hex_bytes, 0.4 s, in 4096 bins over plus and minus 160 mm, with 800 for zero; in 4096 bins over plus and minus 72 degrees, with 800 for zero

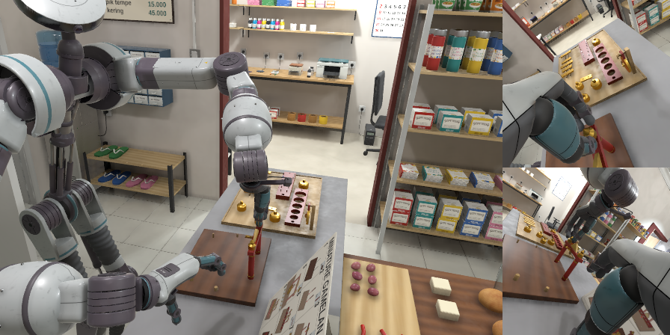R -107 627 669, 33 87 36, 58 -48 65, 119, tips 21 -14 152, 30 130 154, 6 130 154. L 49 603 970, 1 100 0, -11 0 -99, 18, tips 21 -39 153, 33 -77 155, 9 -77 155. Base. Camera 1620, 1 41 91, 100 -4 0

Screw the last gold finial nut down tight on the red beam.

8008008008008008000008008008008008008008008008008068048088047FF7F9E887FC7C07F780083F80080083E801800800800
